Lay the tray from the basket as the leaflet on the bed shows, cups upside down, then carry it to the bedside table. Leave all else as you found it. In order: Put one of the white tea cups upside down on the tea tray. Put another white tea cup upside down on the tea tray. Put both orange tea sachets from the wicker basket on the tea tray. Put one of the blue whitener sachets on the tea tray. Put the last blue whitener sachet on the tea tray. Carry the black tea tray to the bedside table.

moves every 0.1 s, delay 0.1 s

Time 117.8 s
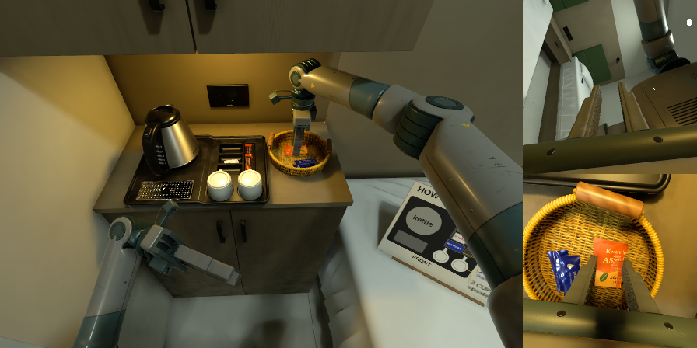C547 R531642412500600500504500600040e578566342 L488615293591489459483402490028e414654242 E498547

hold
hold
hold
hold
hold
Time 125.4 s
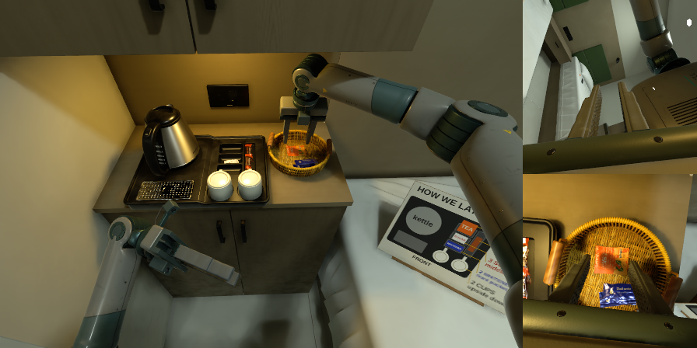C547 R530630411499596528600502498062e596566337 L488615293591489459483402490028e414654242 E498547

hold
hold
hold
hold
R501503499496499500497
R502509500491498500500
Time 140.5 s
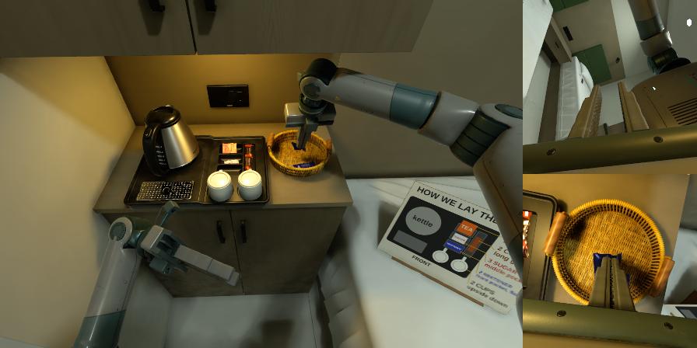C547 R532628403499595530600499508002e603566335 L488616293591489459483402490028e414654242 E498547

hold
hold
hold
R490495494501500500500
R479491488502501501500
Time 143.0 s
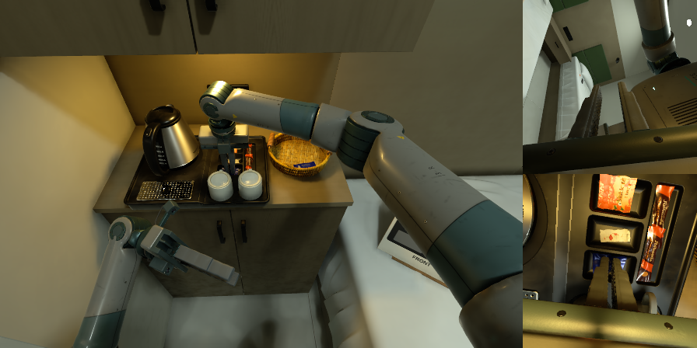C547 R476642386500599510600500504022e552574341 L489615293591489459483402490028e414654242 E498547

R501499499
R501498499
R501491499
R501483499
R502475500501500501500
R504473500502500501500
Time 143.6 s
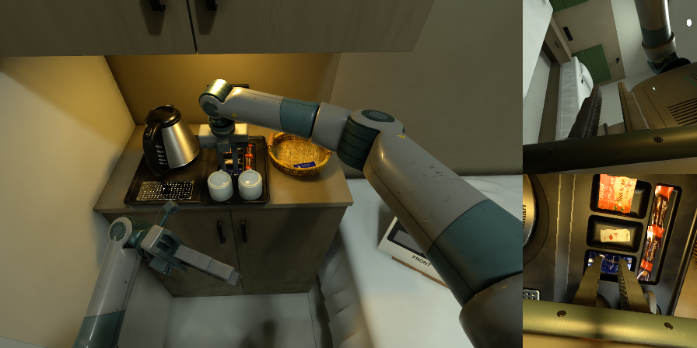C547 R476640386500599511600500504026e553573342 L489615293591489459483402490028e414654242 E498547

R508474501505500501500
R513476502508500500500
R520476503512500500500
R525475504515500500504
R530474507517500501500
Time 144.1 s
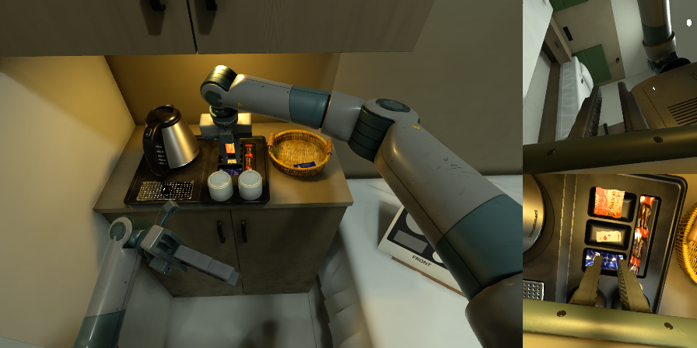C547 R479630387499598518600500504026e558568343 L489615293591489459483402490028e414654242 E498547

R533476509515499501500
R540480514512499501500
R547485520508498500500
R555489526504497500500
R558493529501496500500
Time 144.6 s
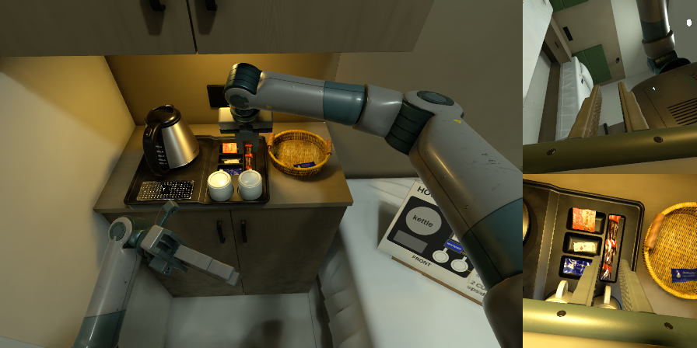C547 R493622392498593537600500505030e575564343 L489615293591489460483402490028e414654242 E498547

R558495529499496500500
R555498526497497500500
R549501518495497499500
R544505508493497499500
R539511497490497498500
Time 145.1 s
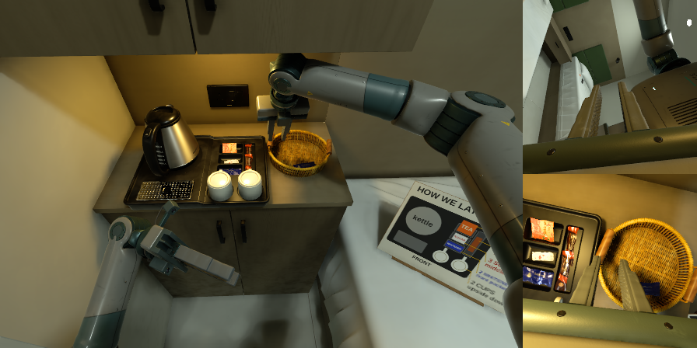C547 R514620403496594535599500510030e592563339 L488615293591489460483402490028e414654242 E498547

R538516488487497498500
R537521480484497498500
R538523477482498498500
R532521478483498498500
R526516482486498498500
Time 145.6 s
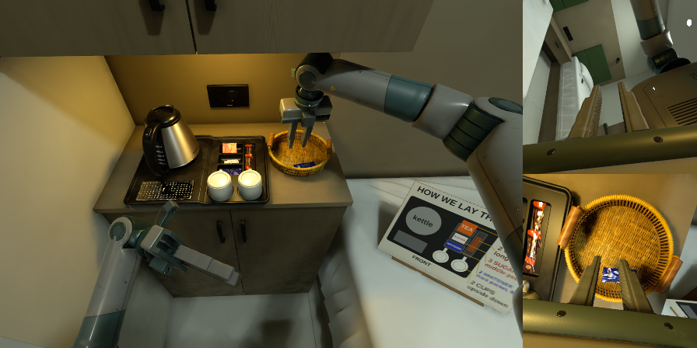C547 R530627399497598518599500514030e600565336 L488615293591489460483402490028e414654242 E498547

R516509488
R508504493
hold
hold
hold
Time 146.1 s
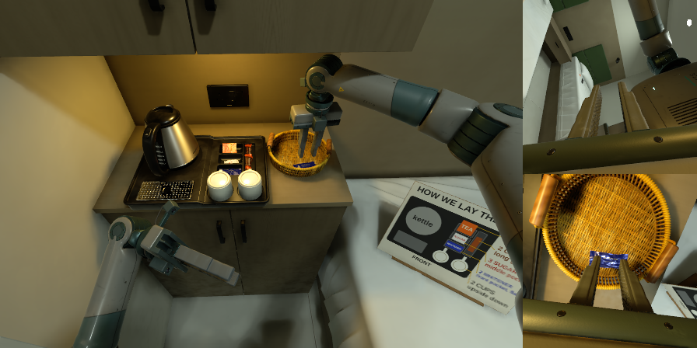C547 R537631394499600506599500516030e602566335 L488615293591489459483402490028e414654242 E498547

hold
R499509497498499499500
R499518495496498499500
R499525494495497499500
R500525495496498499500
R500521497
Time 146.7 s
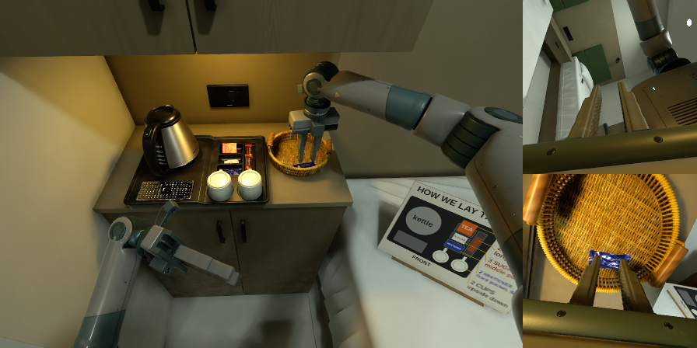C547 R536638393500600501598500518030e600569335 L488615293591489460483402490028e414654242 E498547

R500516498499499500500
hold
hold
R500501499
R500500499500500500497
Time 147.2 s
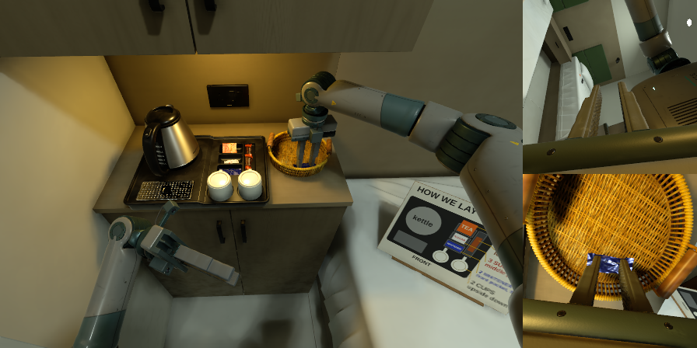C547 R536642393500600500598500519030e599571335 L488615293591489459483402490028e414654242 E498547

hold
hold
R500499499500500500497
hold
R500499499500500500497
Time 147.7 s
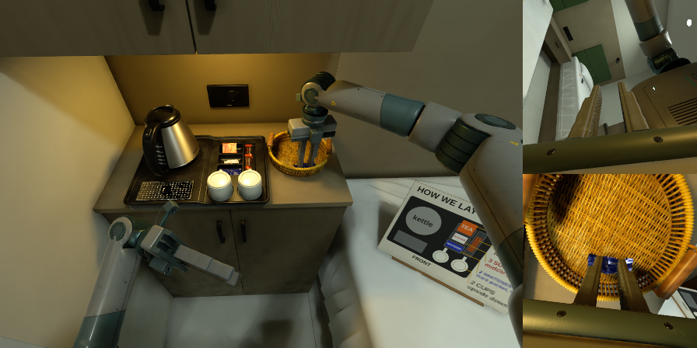C547 R536643393500600500598500519024e599572335 L488615293591489459483402490028e414654242 E498547

hold
R500499499500500500497
hold
R500499499500500500497
hold
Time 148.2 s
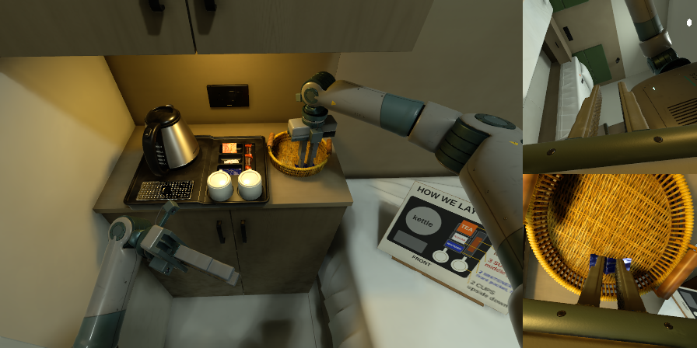C547 R536643393500600500598500519015e599572335 L488615293591489459483402490028e414654242 E498547

R500499499500500500497
hold
R500499499501500500497
hold
R501499499500500500497
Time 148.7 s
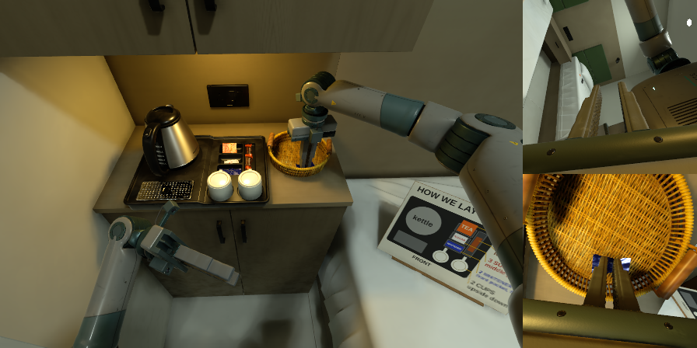C547 R536642393500600500598500519009e599571335 L488615293591489459483402490028e414654242 E498547

hold
R500499499500500500497
hold
hold
R500498499500500500507
